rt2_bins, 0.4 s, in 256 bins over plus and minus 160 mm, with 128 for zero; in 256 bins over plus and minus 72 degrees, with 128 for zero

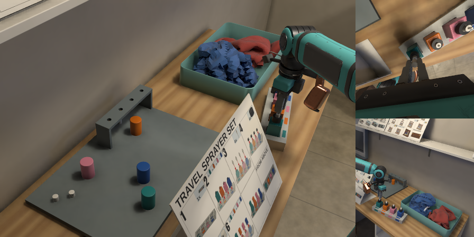R 414 -325 140, 0 0 -100, 6 -100 0, 14. Base. Camera 78 595 824, 49 -61 -63, -75 -66 5

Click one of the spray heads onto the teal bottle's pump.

0 128 128 123 128 128 128 236 128 128 128
